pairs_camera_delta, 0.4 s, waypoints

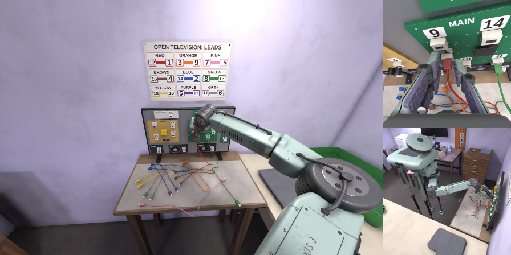R 10 26 719, -20 29 94, 97 19 15, 22. Base. Head -3 27. Camera 566, 0 -89 -45

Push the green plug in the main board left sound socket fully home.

position x=+18 y=+33 z=-67 rotation rx=+1.1 ry=+0.3 rz=-0.6 | base forward=+0 left=+0 turn_left=+0.0
